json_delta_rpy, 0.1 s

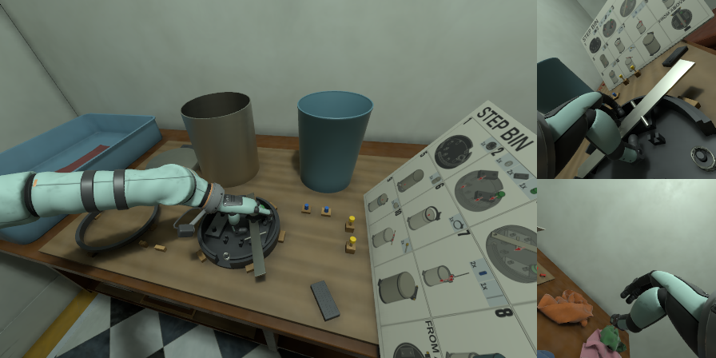R 474 -550 1168, 50 0 -87, 87 -1 50, 30, tips 13 18 104, 18 61 105, 3 61 105. L 512 158 832, 2 -25 -97, -41 88 -24, 23, tips 14 -15 91, 14 -65 91, 6 -37 62. Base. Camera 237 24 1237, 73 24 -64, 25 -96 -8

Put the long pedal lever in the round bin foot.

{"left": {"position": {"x": 0.4, "y": 0.1, "z": 0.1}, "rotation": {"roll": -0.6, "pitch": -0.1, "yaw": 0.2}}}
